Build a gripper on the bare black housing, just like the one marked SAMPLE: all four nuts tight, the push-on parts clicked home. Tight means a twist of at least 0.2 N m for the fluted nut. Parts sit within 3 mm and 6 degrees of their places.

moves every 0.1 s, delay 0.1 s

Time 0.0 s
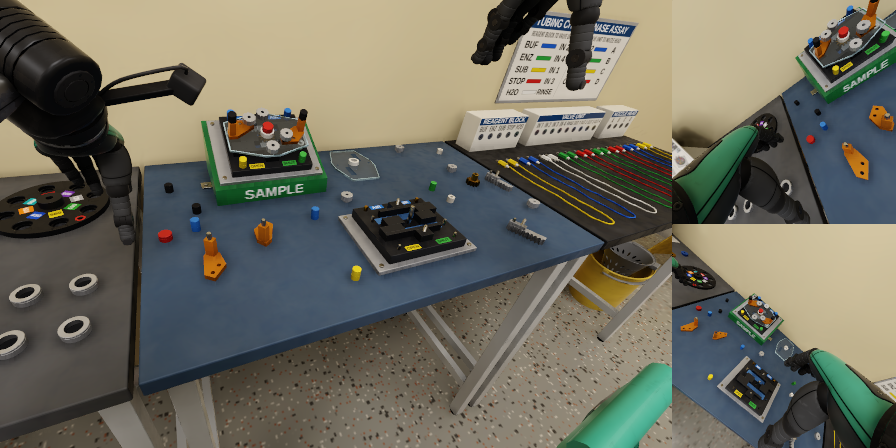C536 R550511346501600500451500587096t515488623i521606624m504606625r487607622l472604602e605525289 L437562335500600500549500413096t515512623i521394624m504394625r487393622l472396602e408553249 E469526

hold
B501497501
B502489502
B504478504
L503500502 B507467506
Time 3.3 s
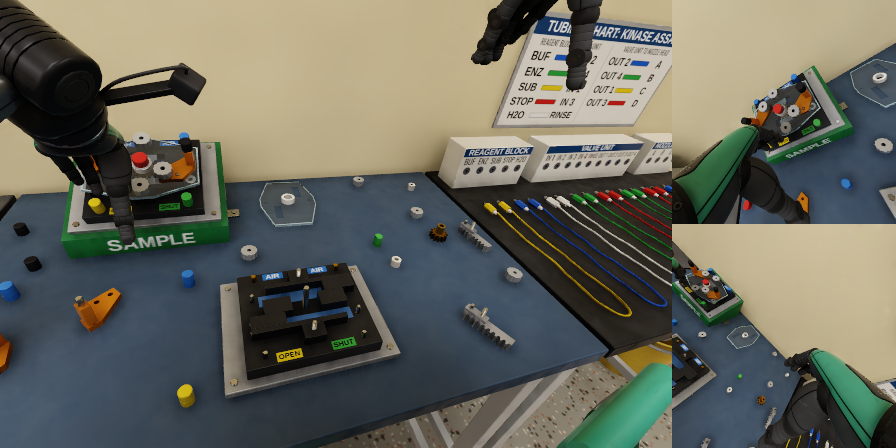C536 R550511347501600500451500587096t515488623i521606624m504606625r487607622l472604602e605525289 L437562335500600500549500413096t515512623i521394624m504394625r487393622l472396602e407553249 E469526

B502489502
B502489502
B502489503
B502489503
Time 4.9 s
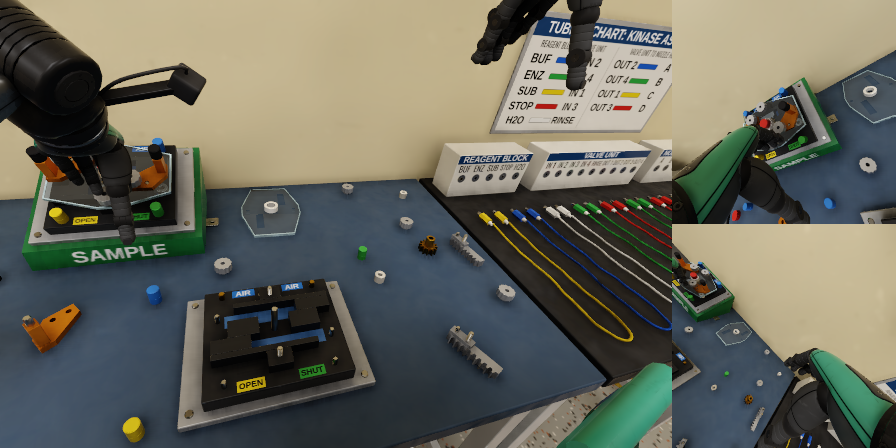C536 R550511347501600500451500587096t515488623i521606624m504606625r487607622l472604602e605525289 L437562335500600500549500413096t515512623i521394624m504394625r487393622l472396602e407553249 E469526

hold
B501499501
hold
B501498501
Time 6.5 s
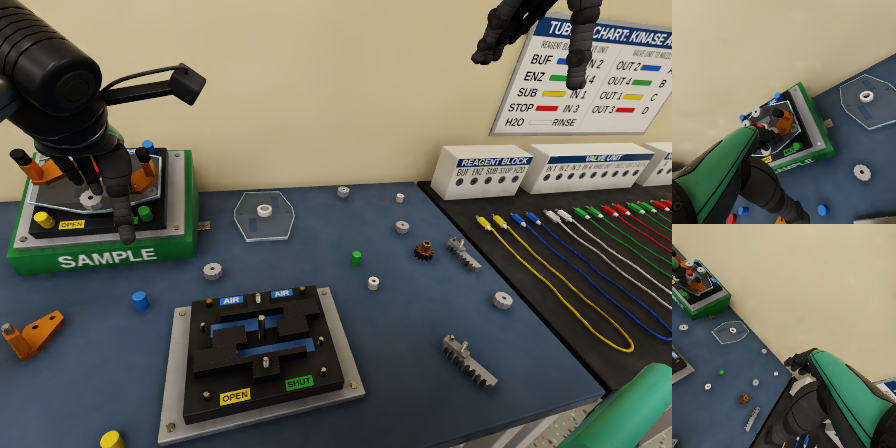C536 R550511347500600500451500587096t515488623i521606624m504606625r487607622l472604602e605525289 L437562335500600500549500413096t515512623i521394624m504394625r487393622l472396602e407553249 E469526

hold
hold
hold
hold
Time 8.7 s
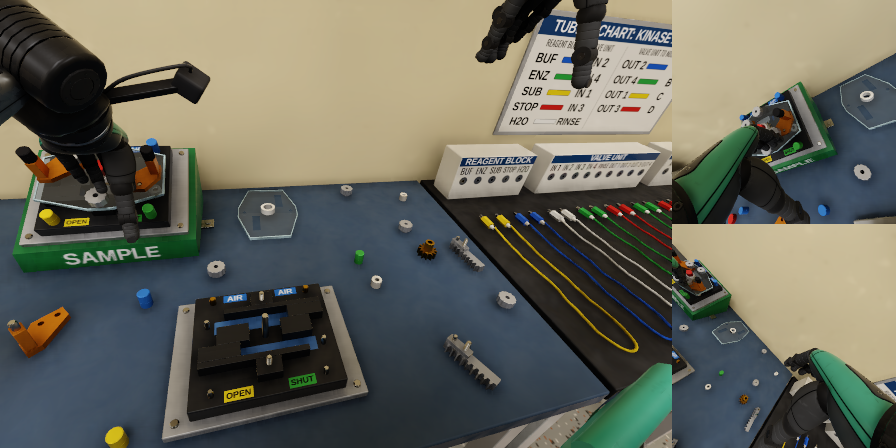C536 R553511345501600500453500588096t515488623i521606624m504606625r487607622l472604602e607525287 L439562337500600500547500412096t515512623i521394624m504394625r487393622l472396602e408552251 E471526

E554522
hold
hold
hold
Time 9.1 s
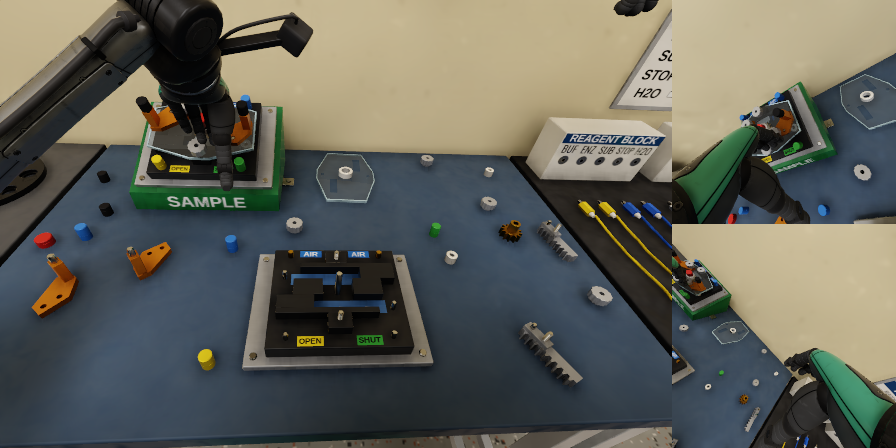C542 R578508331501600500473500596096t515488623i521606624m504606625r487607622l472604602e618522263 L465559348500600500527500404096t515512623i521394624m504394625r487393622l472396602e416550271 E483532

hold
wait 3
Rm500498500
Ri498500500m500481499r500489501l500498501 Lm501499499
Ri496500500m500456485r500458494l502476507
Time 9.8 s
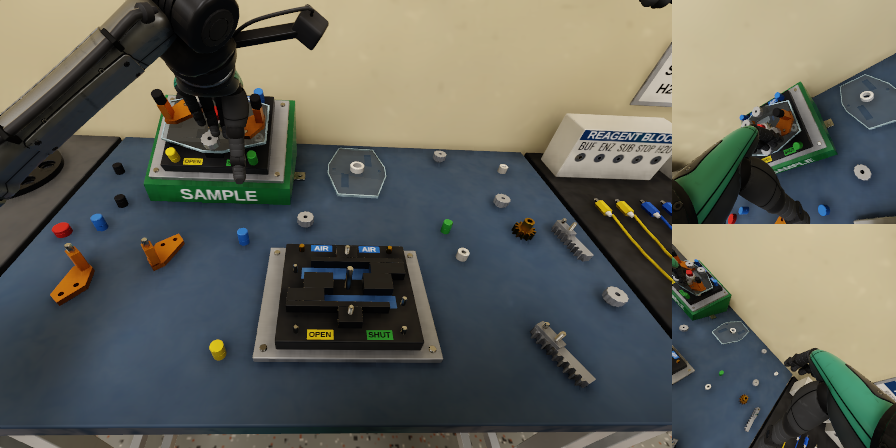C543 R580508330501600500475500597096t515488623i521606624m504605625r487606622l472604602e618522261 L467559348500600500525500403096t515512623i521394624m504394625r487393622l472396602e417549272 E484532

Ri495500500m502445462r502437467l506446496
Rm502459456r503450448l507439468 Lm500499500
Ri498500500m502483469l505462455
Rl501489465
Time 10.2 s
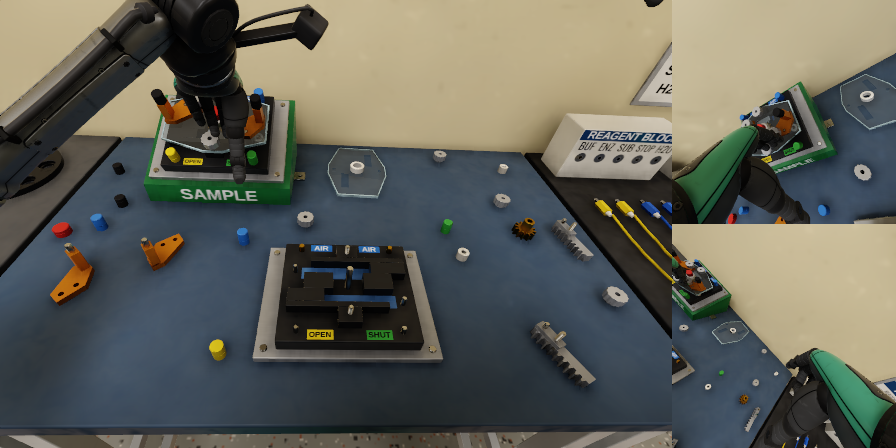C543 R580508330501600500475500597071t515488623i516604624m506545585r490540580l478541586e618522261 L467559348500600500525500403096t515512623i521394624m504394625r487393622l472396602e417549272 E484532

Rm500499494l500500486
Ri500499500m500500496r500501495l500501494
R502504501t500505501i500496501
R505510502i500496501
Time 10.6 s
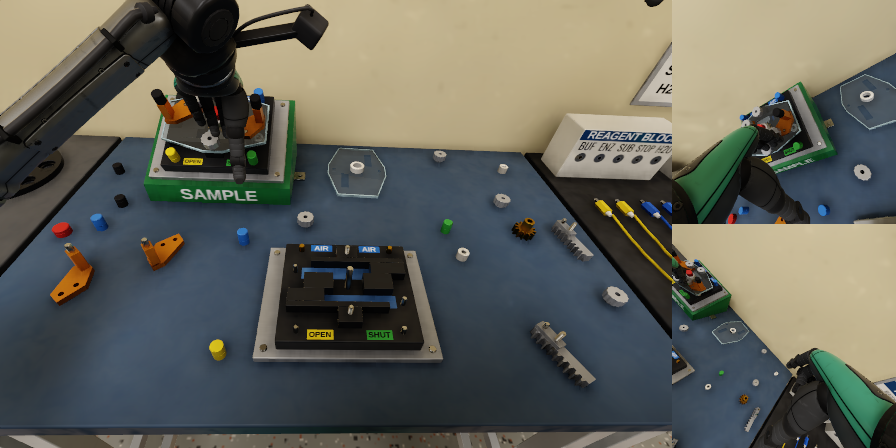C543 R580508330501600500474500597071t515488623i515604624m506543575r490540568l478538561e618522261 L467559348500600500525500403096t515512623i521394624m504394625r487393622l472396602e417549272 E484532

R511521505501501500500t500504501r500500499 Lm500499501
R516532508502502501500
R519543509502503501500
R520548509502503501500
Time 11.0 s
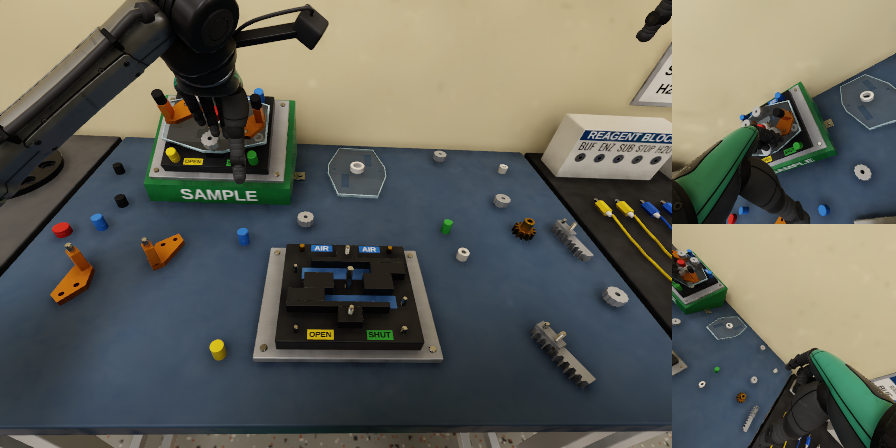C543 R585518333500600502476498597064t515493624i516601625m506544575r490540566l478539560e620527256 L467559348500600500525500403096t515512623i521394624m504394626r487393622l472396602e417549272 E484532

R520550509502502500500
R519551509502502500500e504524473 Lm500499499
R517552508502502500500
R515552507502502501500
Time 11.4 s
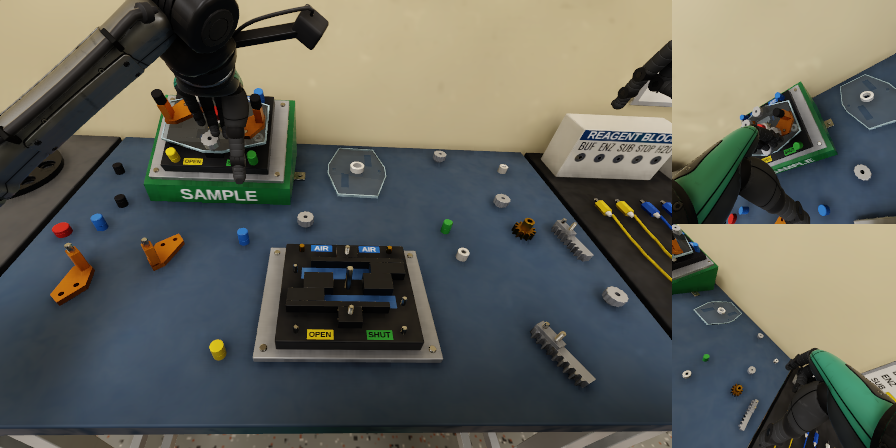C543 R592539336499600504479496598064t515493624i516601625m506544575r490540566l478539560e623537246 L467559348500600500525500403096t515512623i521394624m504394626r487393622l472396602e417549272 E484532

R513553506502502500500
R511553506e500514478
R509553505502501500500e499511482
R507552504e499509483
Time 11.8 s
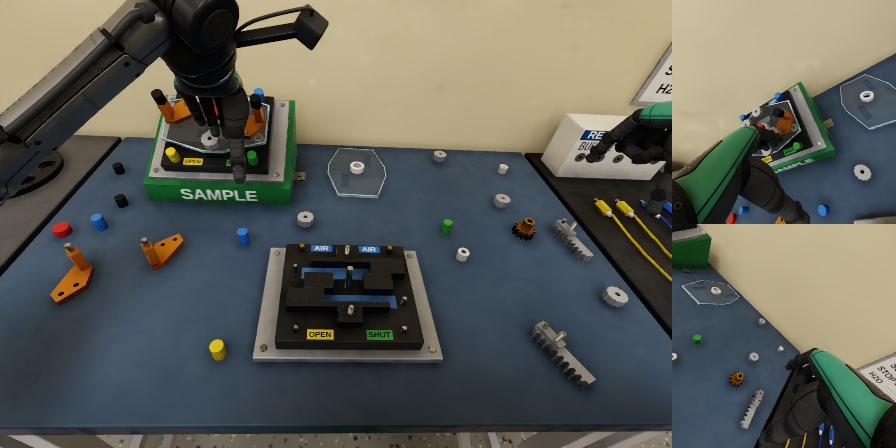C543 R598560339499600506481494598064t515493624i516601625m506544575r490540566l478539560e623543236 L467559348500600500525500403096t515512623i521394624m504393625r487393622l472396602e417549272 E484532

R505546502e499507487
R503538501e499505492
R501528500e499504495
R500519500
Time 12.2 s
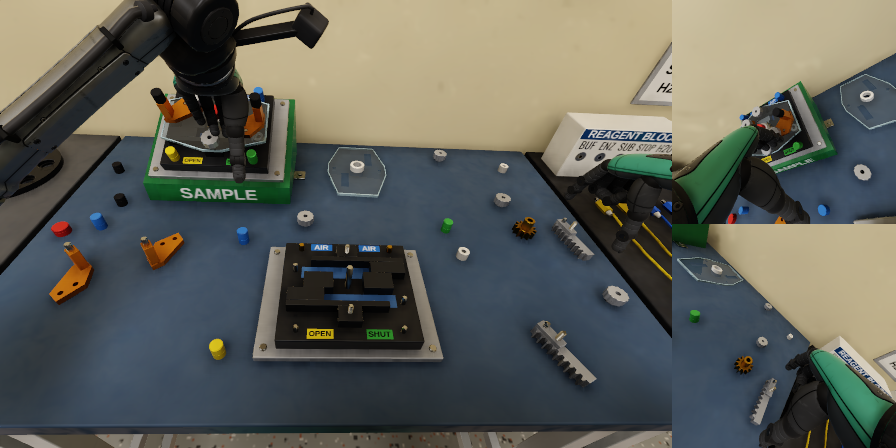C543 R600578340499600507482493598064t515493624i516601625m506544575r490540566l478539560e623545231 L467558348500600500525500403096t515512623i521394624m504394625r487393622l472396602e417549272 E484532

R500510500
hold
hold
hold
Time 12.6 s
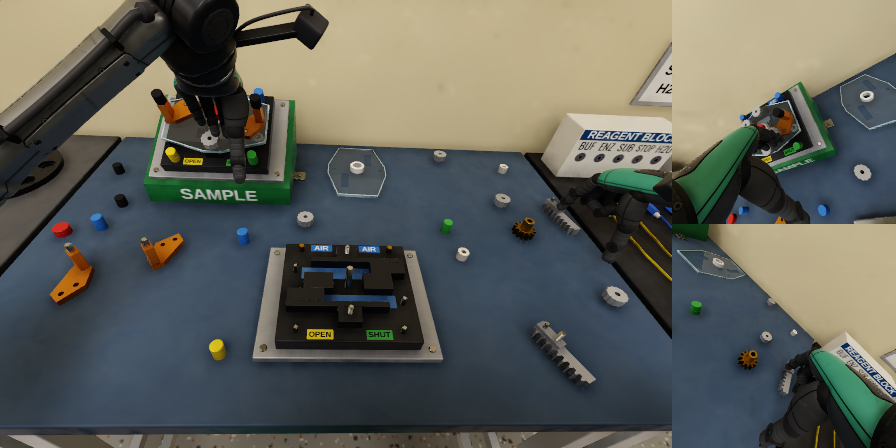C543 R600582340499600507482493598064t515493624i516601625m506544575r490540566l478539560e623546231 L467559348500600500525500403096t515512623i521394624m504393625r487393622l472396602e417549272 E484532

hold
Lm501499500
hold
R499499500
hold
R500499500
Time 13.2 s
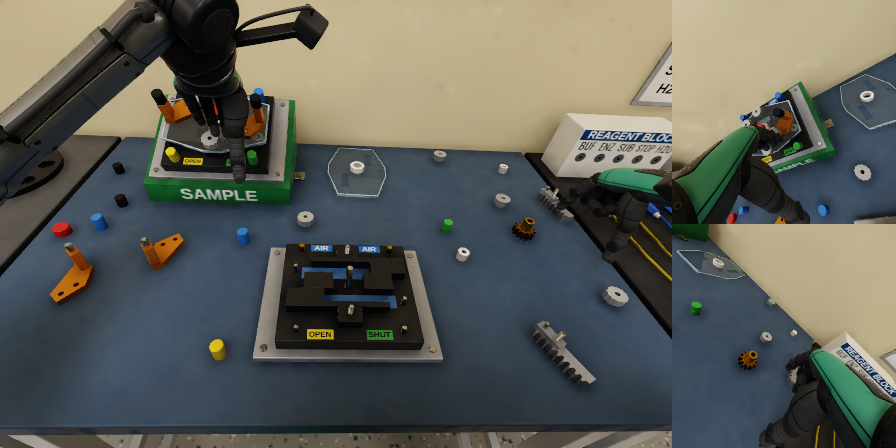C543 R599582340499600507482493598064t515493624i516601625m506544575r490540566l478539560e623546231 L467559348500600500525500403096t515512623i521394624m504393625r487393622l472396602e417549272 E484532

hold
R501499501
R501497505
R502493512
R504491524500499500500 Lm500499500
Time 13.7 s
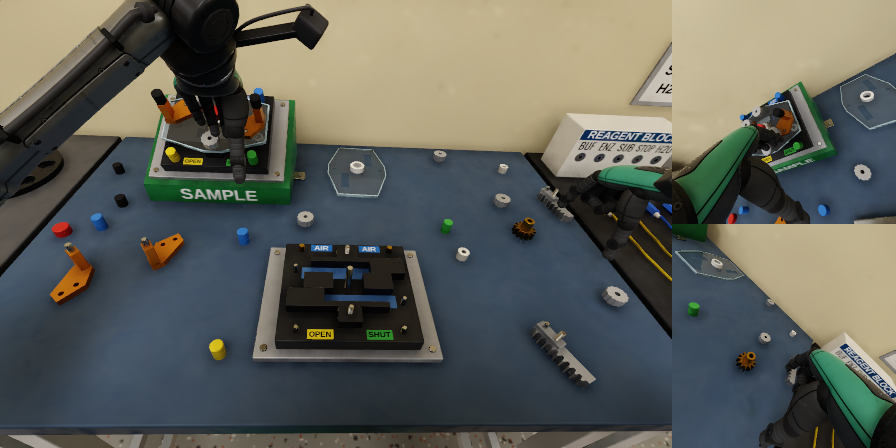C543 R600581341499600507482493598064t515493624i516601625m506544575r490540566l478539560e623546231 L467559348500600500525500403096t515512623i521394624m504393625r487393622l472396602e417549272 E484532

R506491534 Lm500500501
R506493540500498500500 Lm500501500
R507496539
R506502531 Lm500500499
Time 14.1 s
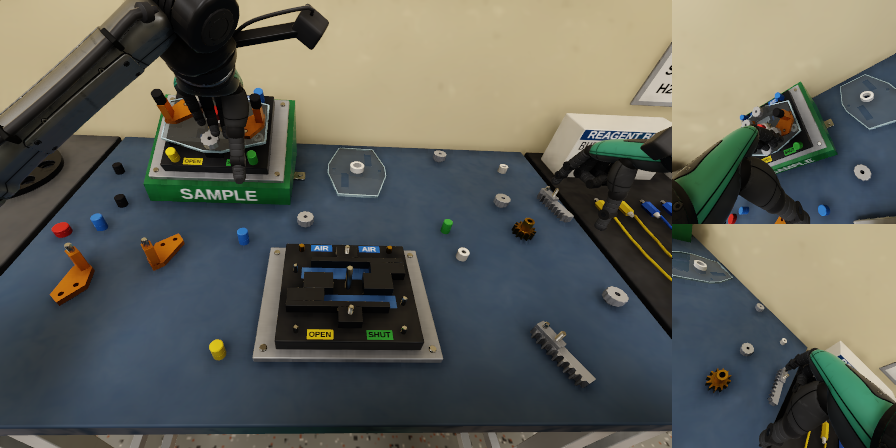C543 R602578355499600506479493598064t515493624i516601625m506544575r490540566l478539560e623540243 L467559348500600500525500403096t515512623i521394624m504394626r487393622l472396602e417549272 E484532

R504508521501499500500
R502510510
R501509503 Lm500499500
hold
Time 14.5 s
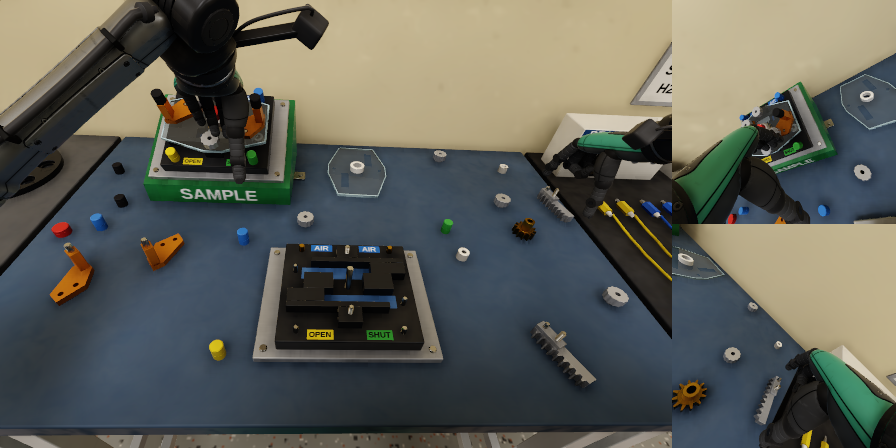C543 R603581362498600507478493597064t515493624i516601625m506544575r490540566l478539560e622535252 L467559348500600500525500403096t515512623i521394624m504394625r487393622l472396602e417549272 E484532

hold
R500500500
R500500500
R500502500t500504500i500495500
R499508500500499500500t500509500i500489500
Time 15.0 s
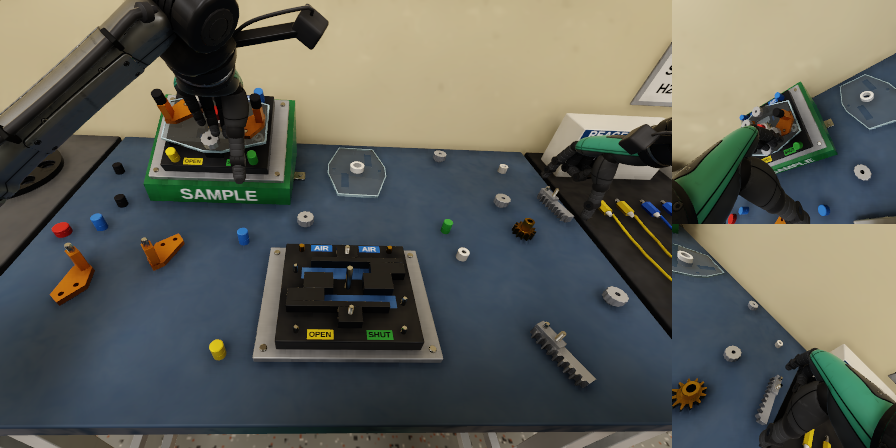C543 R604582363498600507478493597064t515493624i516601625m506544575r490540566l478539560e622536252 L467559348500600500525500403096t515512623i521394624m504394625r487393622l472396602e417549272 E484532

R498513500500498499500t500512500i500488500
R499513500t500504501i500495501m500500499l500500499
R499509500t500512500i500488500m500500497r500500497l501501498
R500506499t500499500i500499500m501500500r499500500l501500500
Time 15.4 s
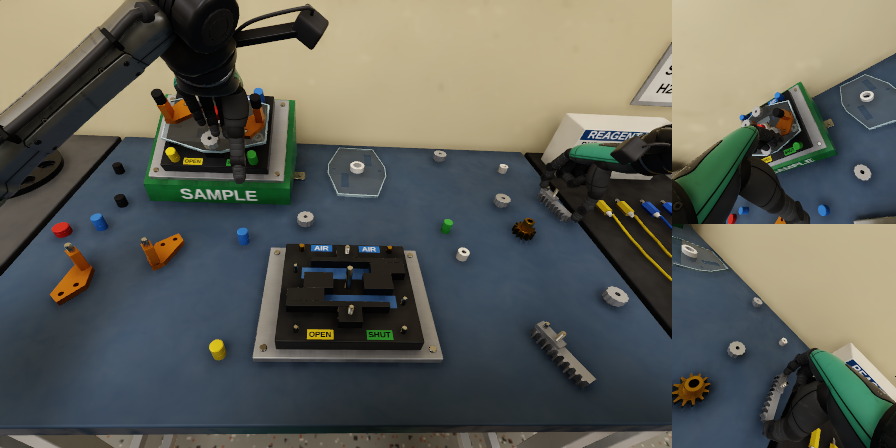C543 R603586363499600507477493597048t515503625i515590625m506544574r490540566l478539560e622535252 L467559348500600500525500403096t515512623i521394624m504394625r487393622l472396602e417549272 E484532

Rt500508500i500490500m500500499r500500499l500500499
Rt501509500i501489500m500500498r500500498l500500498
Rt500511500i500488500m500500497
Rt501512500i501487500m500500497r500500497l501500497
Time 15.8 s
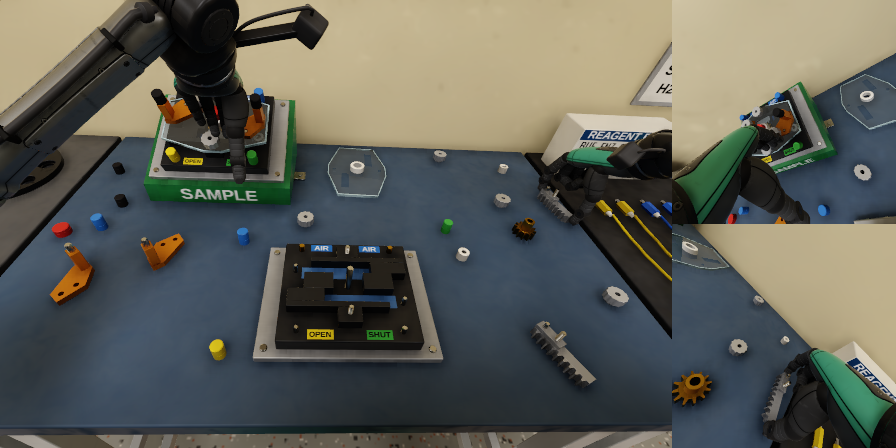C543 R603587363499600507477493597048t515503625i515590625m506544572r490540564l479539558e622535253 L467559348500600500525500403096t515512623i521394624m504394625r487393622l472396602e417549272 E484532

Rt500513500i500486500m500500497r500500497l500501498
R500498500t500515500i501485500m500500497l500501498
R499492499t500516500i501483500m500500497r500501498l500501498
R495484498500498501500
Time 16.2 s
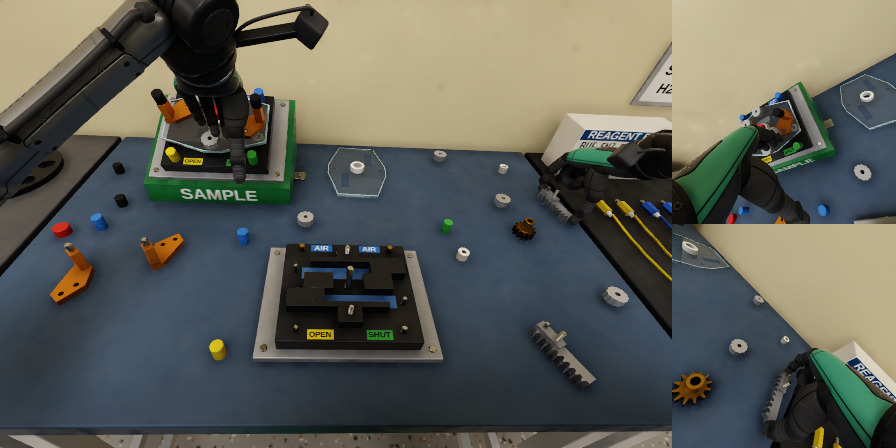C543 R603587363499600507477493597048t515503625i515589625m506544568r490540561l479540555e622535252 L467559348500600500525500403096t515512623i521394624m504394625r487393622l472396602e417549272 E484532

R483476492500493501500t501518500i501481500m500501498r500501498l500501498
R469473486500488501500t501520499i501480499m500501498r500501498
R459475481499484501500
R454479479499483502500t501522499i501478499m500500498r500501498l500500499e499504498
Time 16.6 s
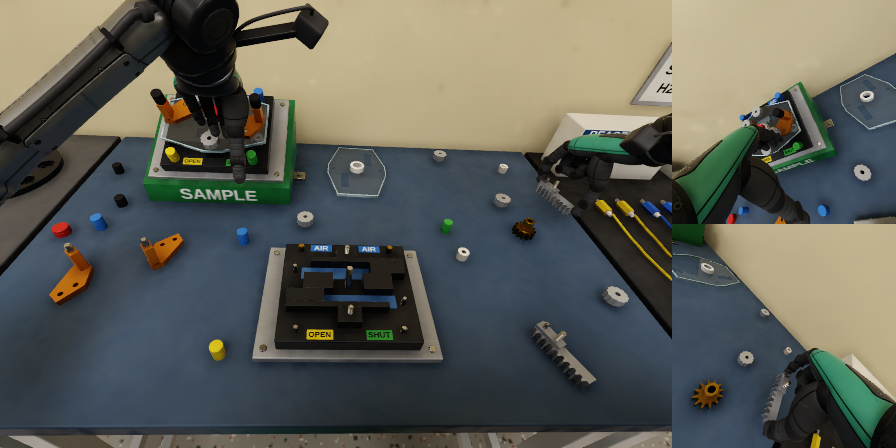C543 R597580360497600507469493595048t515503625i515589625m506545565r490541559l478541553e622536251 L467559348500600500525500403096t515512623i521394624m504394625r487393622l472396602e417549272 E484532

R451483478499482502500t501523499i502477499
R450485478499481502500
R450487477498480502500
R450488477498481502500
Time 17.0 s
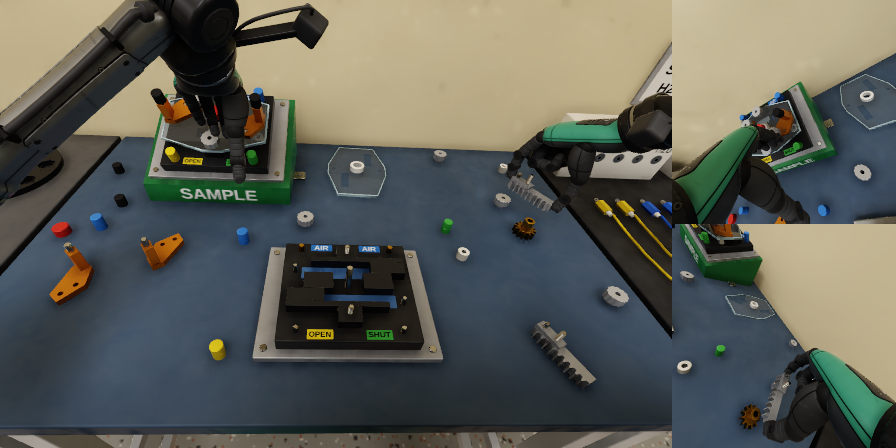C543 R577572351494600505446493584048t515503624i515588625m506545564r490542557l478541552e622536250 L467559348500600500525500403096t515512623i521394624m504394625r487393622l472396602e417549272 E484532

R450489477498481502500
R449490477499481502500
R449491477498481502500
R449492477498481502500
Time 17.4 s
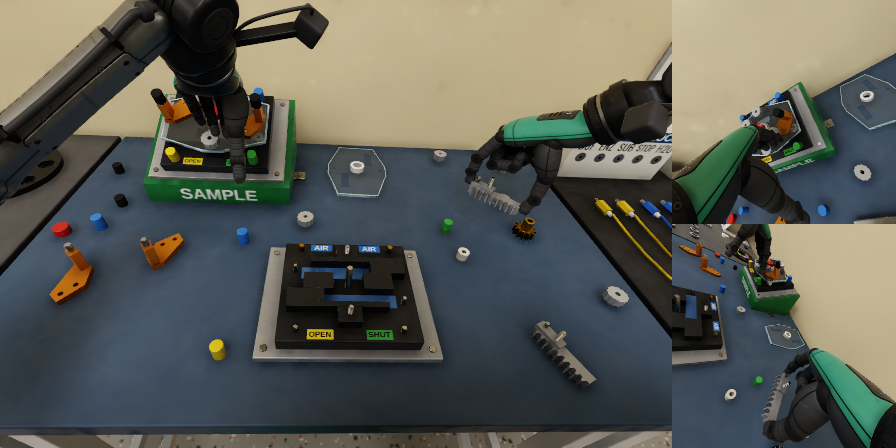C543 R557568341492600501426493567048t515503624i515588626m506545564r490542557l478541552e621534254 L467559348500600500525500403096t515512623i521394624m504394625r487393622l472396602e417549272 E484532

R449493477498480502500m500501499r499501499l500501499
R449494477498480502500
R449495477498481502500e487484527
R449496478498481501500e485480527 Le500498500
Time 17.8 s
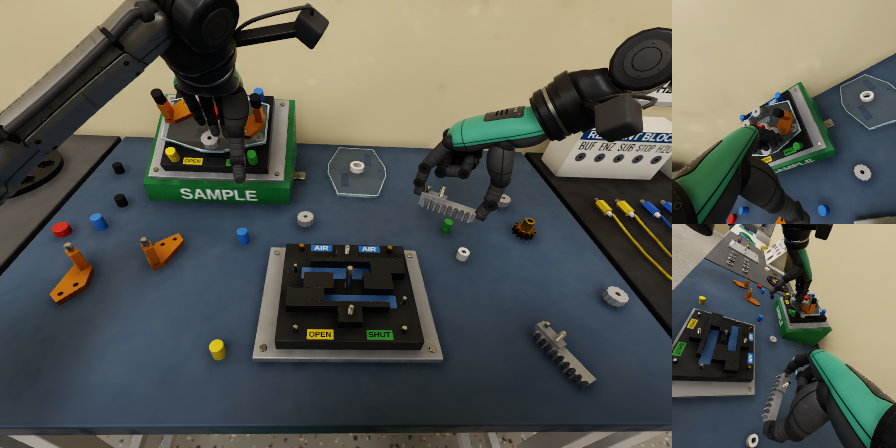C543 R536566332490599495411493544048t515503624i515588626m506545563r490543556l478542551e618529263 L467559348500600500525500403096t515512623i521394624m504394625r487393622l472396602e417549272 E484532

R449498477498481501500e481479529
R450501477498481501500
R451503478498482501500
R455507480499484501500
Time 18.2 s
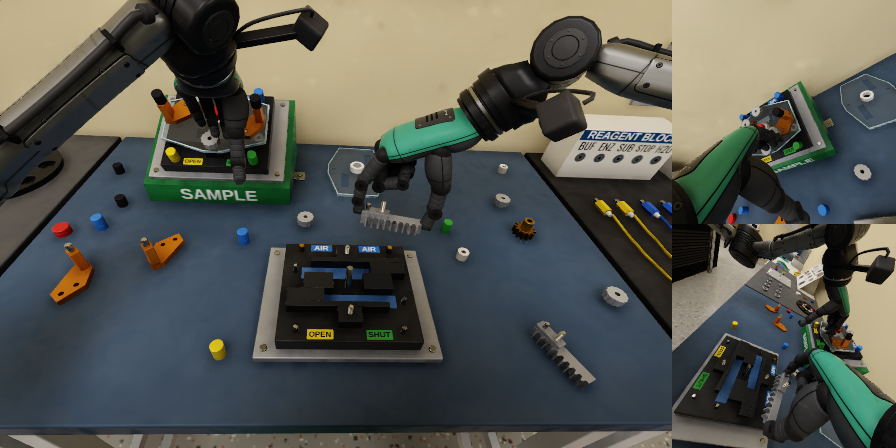C543 R515565323492599490402494519048t515503624i515588626m506546563r490543556l478542551e611521275 L467559348500600500525500403096t515512623i521394624m504394625r487393622l472396602e417549272 E484532

R465513485499488501500
R478518490499492501500e484499515
R490517496499496501500e492500508
R497513499
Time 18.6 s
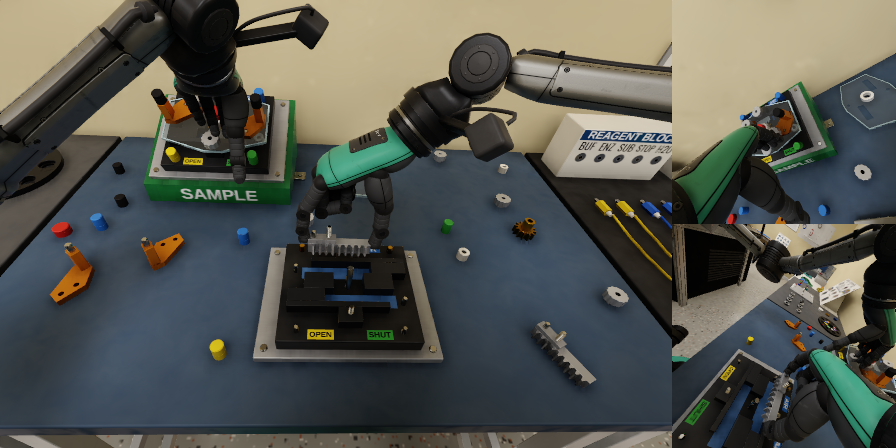C543 R501570316493599486400493501048t515503624i515589626m506546563r490543556l478542551e602519285 L467559348500600500525500403096t515512623i521394624m504394625r487393622l472396602e417549272 E484532

hold
hold
hold
R500502500500500501500
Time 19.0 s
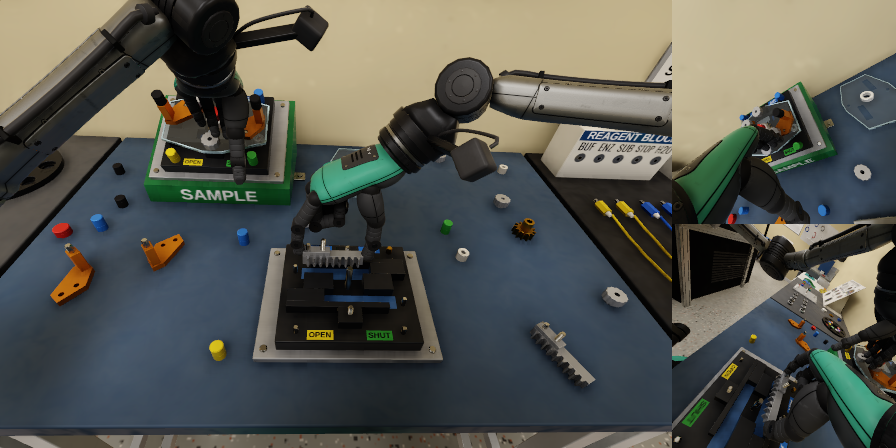C543 R500574316493599486400493499048t515503624i515589626m506546563r490543556l478542551e601519286 L467559348500600500525500403096t515512623i521394624m504394625r487393622l472396602e417549272 E484532

R499506500499501501500
R500507500498501501500
R500505501
R500503502
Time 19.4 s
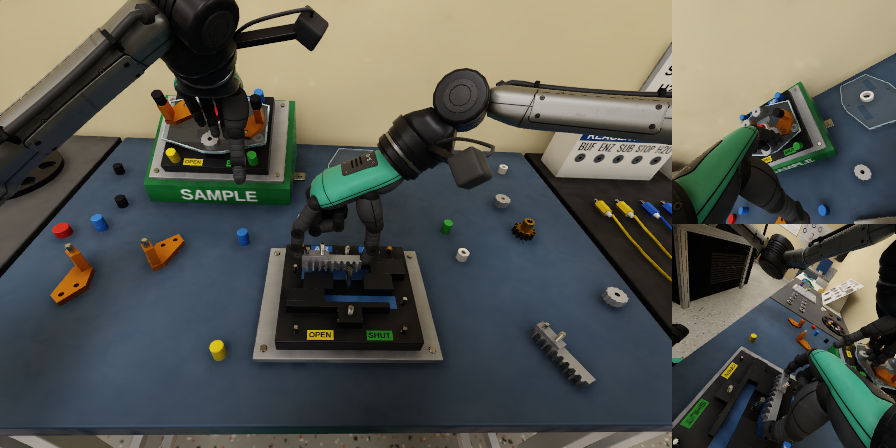C543 R500576316492598484400491501048t515503624i515588626m506546563r490543556l478542551e601520286 L467559348500600500525500403096t515512623i521394624m504394625r487393622l472396602e417549272 E484532

R500501502501500500500
R500501500504500500500
R500502498508500500500 Lm500499500
R500504496510500500500t502524499
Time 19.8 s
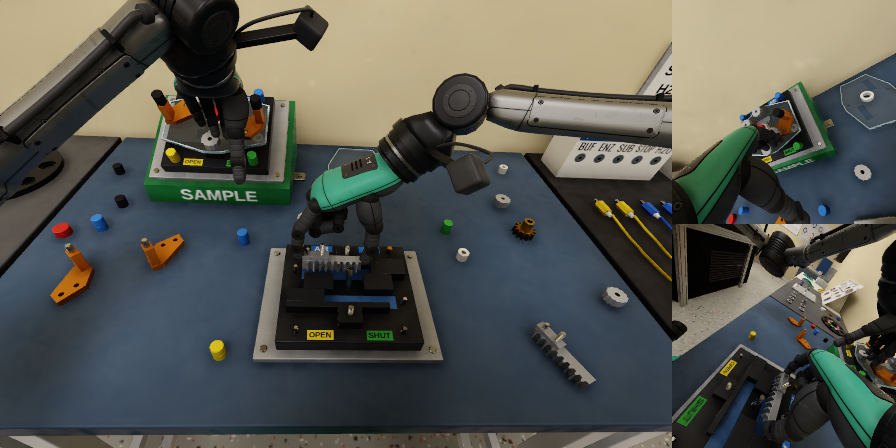C543 R500578316491599488400491500048t515503624i515588626m506546563r490543556l478542551e601521286 L467559348500600500525500403096t515512623i521394624m504394625r487393622l472396602e417549272 E484532

R500504496509500500500
R500502498506500500500
hold
hold
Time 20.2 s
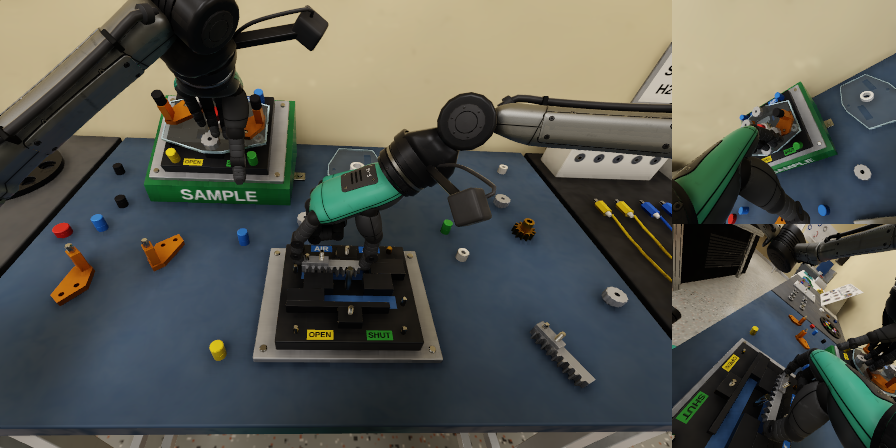C543 R500579316492600498400492499048t516503625i515588626m506546563r490543556l478542551e603521284 L467559348500600500525500403096t515512623i521394624m504394625r487393622l472396602e417549272 E484532

R500499500500499500500t501518500i501483500
Rt500506500i500494500
R500499500500499500500t500499500i500501500
Rt500499500i500501500
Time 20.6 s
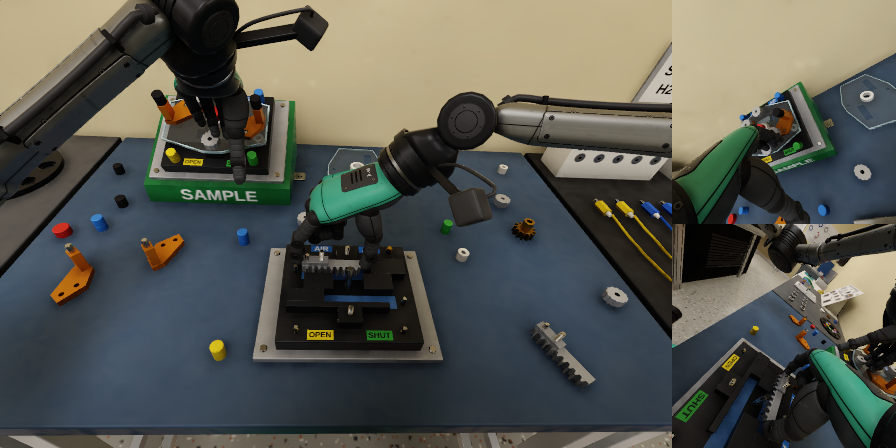C543 R500579316492600498400492498050t516503624i515589625m506546563r490543556l478542551e603521284 L467559348500600500525500403096t515512623i521394624m504394625r487393622l472396602e417549272 E484532

Rt499498500i500501500
Rt499497500i500502500 Lm500499500
Rt499495500i500505500m500499502r500499501l500499501
Rt499494500i500505500m500498506r500500503l501498504
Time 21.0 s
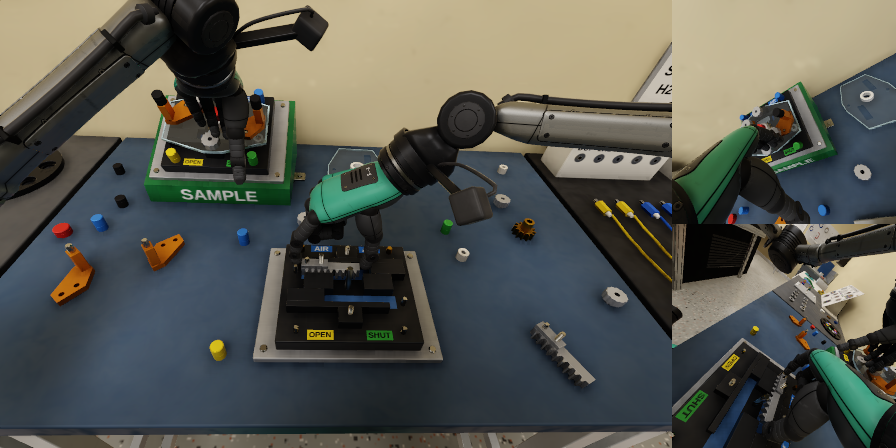C543 R499579316492600498400491498052t516501625i515592626m506546563r490543556l478542551e603521284 L467559348500600500525500403096t515512623i521394624m504394625r487393622l472396602e417549272 E484532

Rt499493499m500498507r500499505l501499503
Rt499493499m500499507r501497505l501498505
Rt499492499m500500505r500498505l500500503e503511499
R502501500t498491498m500500504r500499505l500500503e503519500
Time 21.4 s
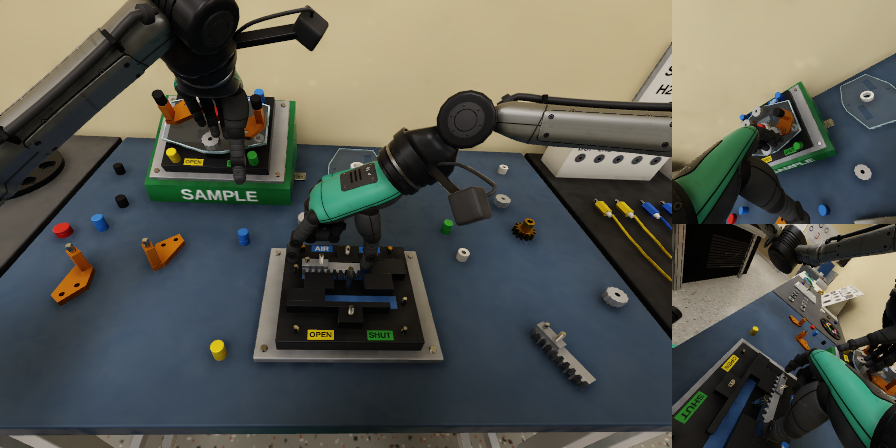C543 R499579316491600498400491498054t516500625i515596625m506543571r490540562l478540556e603521284 L467559348500600500525500403096t515512623i521394624m504394625r487393622l472396602e417549272 E484532

Rl500500502e503522500
Rt498491498e502520500
Rt498490498e501521500
Rt498489498l501500501e501521499
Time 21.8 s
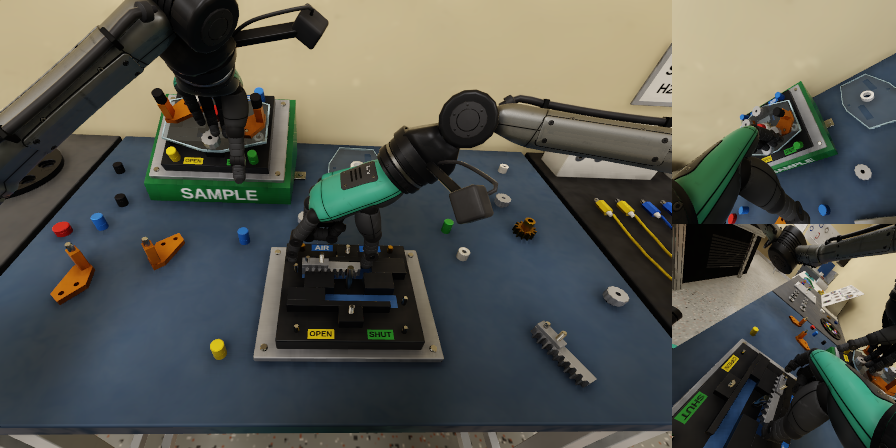C543 R499578315491600498400491498054t516500625i515596625m506543574r490540566l478540558e604528284 L467559348500600500525500403096t515512623i521394624m504393625r487393622l472396602e417549272 E484532

R503502500t498488497e500521499
Re501520498 Lm500501500
Rt498487497e499521499
Rt498486497l500499501e498522499
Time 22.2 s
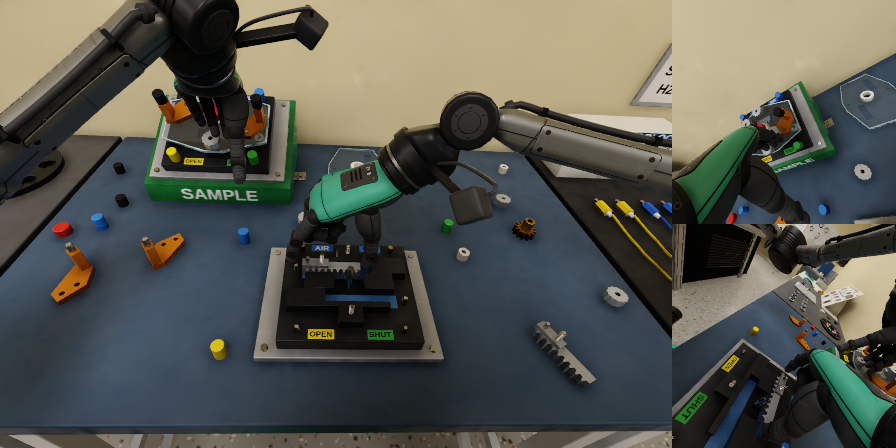C543 R499578315491600498400491498054t515500625i515596625m506543574r490540566l479540559e604536284 L467559348500600500525500403096t515512623i521394624m504394625r487393622l472396602e417549272 E484532

Rt498486496e498523498
Rt498485496e496523498
Re495524498 Lm500499500
R503503501500500499500t498485496e494526498
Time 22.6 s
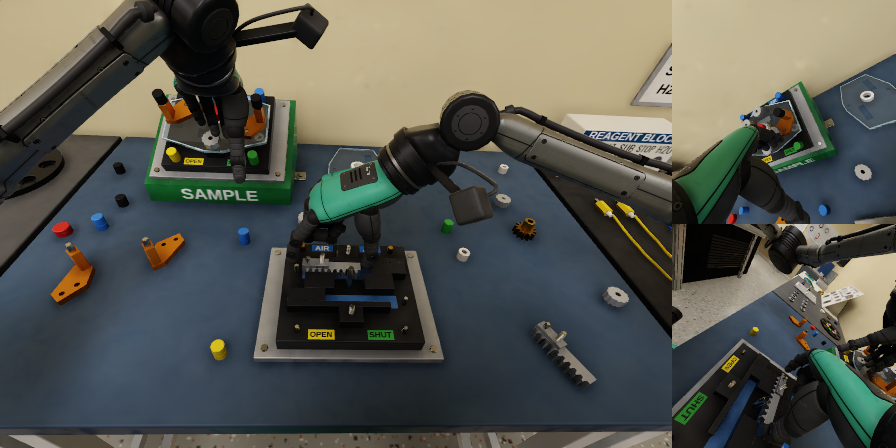C543 R499578315491600498400491498055t515499625i515596625m506543574r490540566l478539560e603545284 L467559348500600500525500403096t515512623i521394624m504394625r487393622l472396602e417549272 E484532

Rt499484496e492528497
Rt499484495e491529496
R504500500t499479494i500504500e491525496
R505493500t499479494e494513499
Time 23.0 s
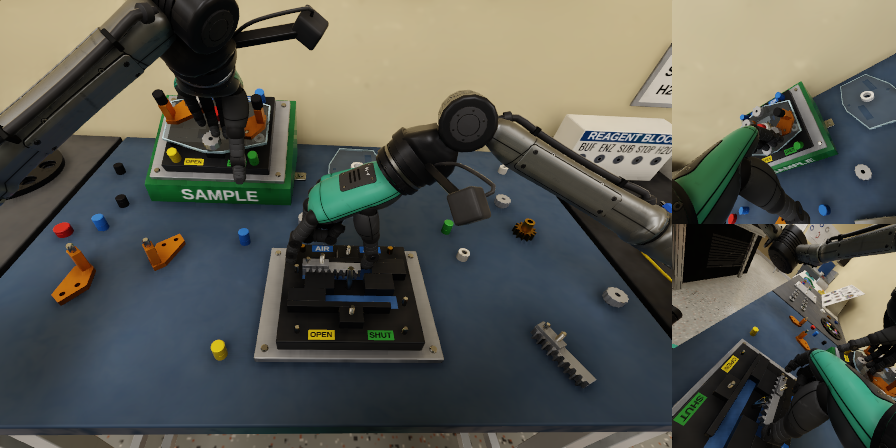C543 R499578316491600498400491498056t515499624i515596625m506543574r490540566l478539560e599556284 L467559348500600500525500403096t515512623i521394624m504393625r487393622l472396602e417549272 E484532

R510485499500499500500t499478494i500503500
R524480494500498500500t500482495
R535479488500495500500t501507503
R545485484501490499500t501514505
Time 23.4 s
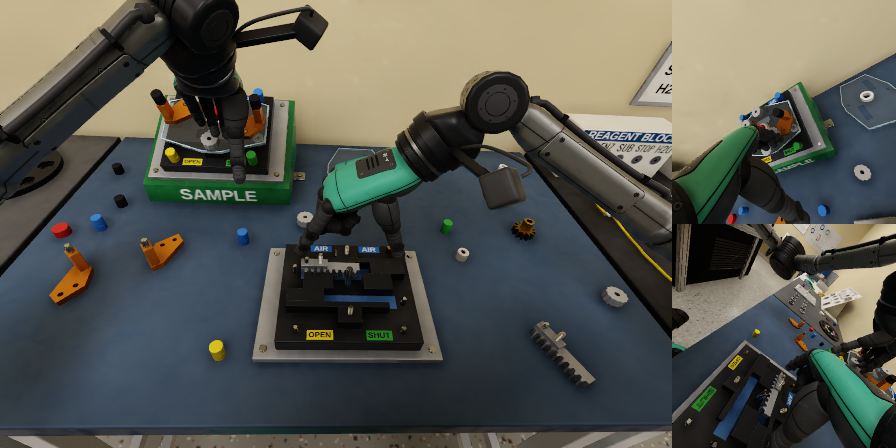C543 R505572314491600498401491496078t514478619i515601625m506543574r490540566l478539560e600558282 L467559348500600500525500403096t515512623i521394624m503394625r487393622l472396602e417549272 E484532

R550491482501484499500t501513504
R552496481502477498500
R552499481502471498500
R552501482503465498500
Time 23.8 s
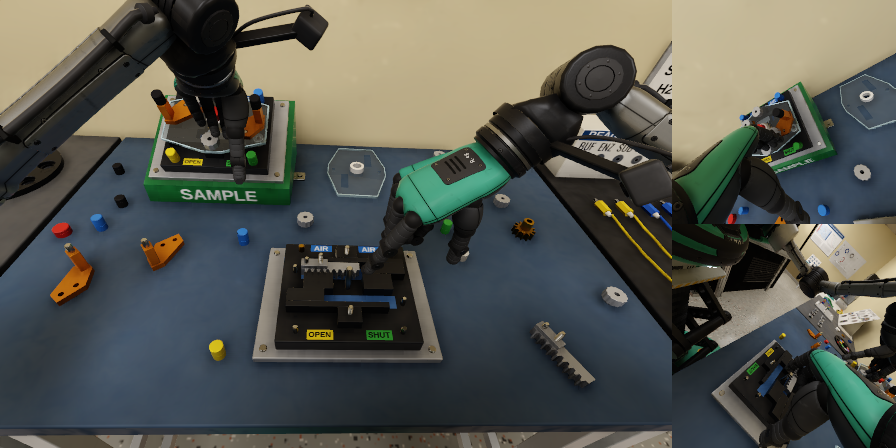C543 R525569307492600500404493471063t515493624i515600625m506543574r490540566l478539560e613547270 L467559348500600500525500403096t515512623i521394624m504394625r487393622l472396602e417549272 E484532

R550502482503460499500
R547504483504457500500
R544505485504457500500
R541506486504457501500
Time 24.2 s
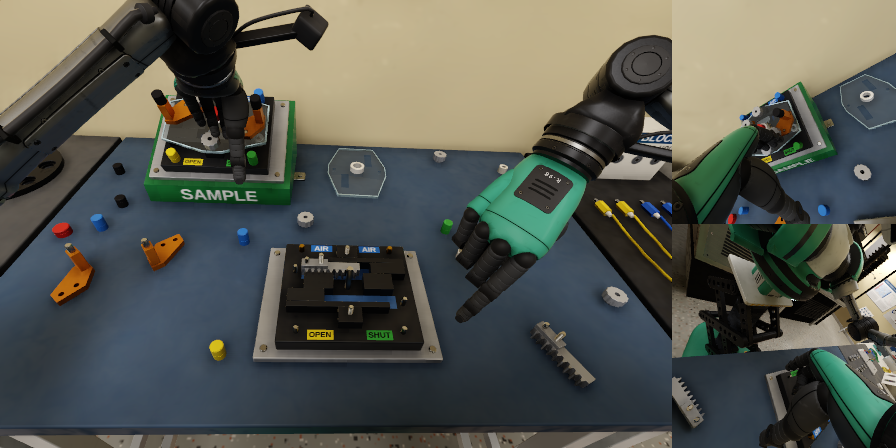C543 R544570300492600503434497425063t515493624i515600625m506543574r490540566l478539560e618537262 L467559348500600500525500403096t515512623i521394624m504394625r487393622l472396602e417549272 E484532

R538507487503456501500
R535508488503456502500
R533509489503457503500
R531511489502458503500
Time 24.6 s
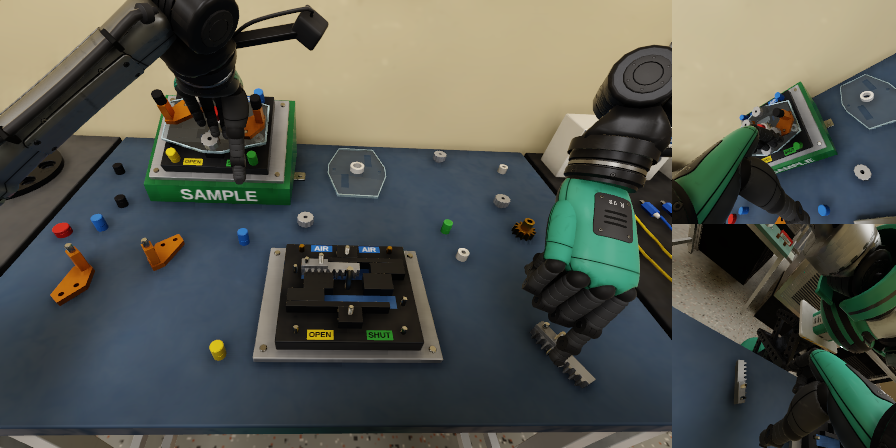C543 R559573295487599503488501401063t515493624i515600625m506543574r490540566l478539560e619531259 L467559348500600500525500403096t515512623i521394624m504394625r487393622l472396602e417549272 E484532

R527513491501462503500
R521516493501469502500
R514517495501478502500
R507515498500488501500
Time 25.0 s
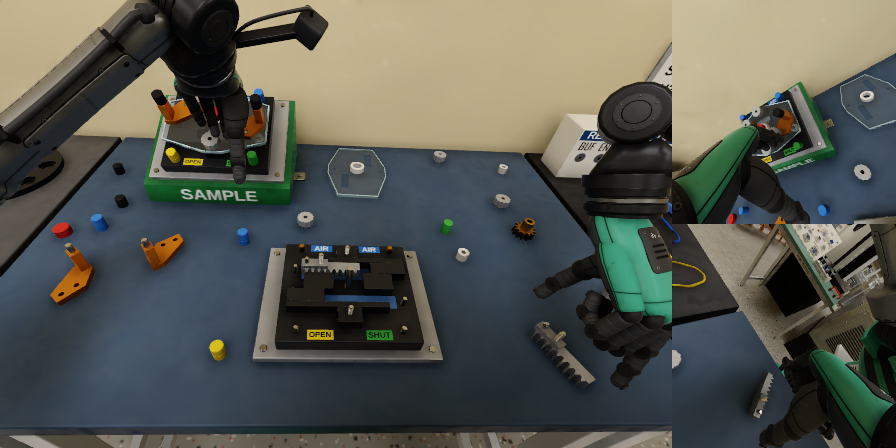C543 R569579292482598498536504407063t515493624i515600625m506543574r490540566l478539560e620522255 L467559348500600500525500403096t515512623i521394624m504394625r487393622l472396602e417549272 E484532

R503511499
R501506500500500499500
hold
hold
